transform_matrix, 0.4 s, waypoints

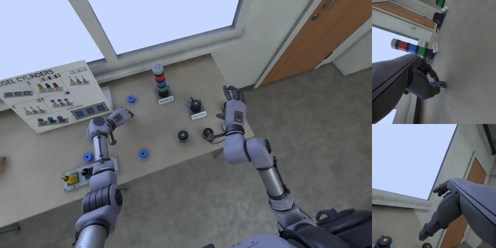R 457 -266 1124, 72 -12 -68, 57 -46 68, 96, tips 15 -12 123, 26 105 124, 5 106 125, -16 106 122, -40 102 103. L 668 165 882, 59 -6 -80, -19 96 -22, 3, tips 14 -34 124, 22 -59 125, 5 -43 66, -12 -41 58, -27 -38 54. Base. Camera 213 -19 1685, 34 -12 -93, -34 -94 0
right matrix: 0.397 0.570 0.719 0.457 0.881 -0.456 -0.125 -0.266 0.257 0.683 -0.683 1.124; gripper: 0.096; thumb: 0.015 -0.012 0.123; index: 0.026 0.105 0.124; middle: 0.005 0.106 0.125; ring: -0.016 0.106 0.122; little: -0.040 0.102 0.103
left matrix: -0.782 -0.193 0.593 0.668 -0.284 0.957 -0.062 0.165 -0.555 -0.217 -0.803 0.882; gripper: 0.003; thumb: 0.014 -0.034 0.124; index: 0.022 -0.059 0.125; middle: 0.005 -0.043 0.066; ring: -0.012 -0.041 0.058; little: -0.027 -0.038 0.054
base: 0.000 0.000 0.000

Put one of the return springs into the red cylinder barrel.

left matrix: -0.757 -0.268 0.596 0.643 -0.344 0.939 -0.015 0.182 -0.555 -0.217 -0.803 0.924; gripper: 0.000; thumb: 0.016 -0.044 0.121; index: 0.021 -0.050 0.122; middle: 0.005 -0.044 0.063; ring: -0.012 -0.041 0.056; little: -0.027 -0.039 0.051
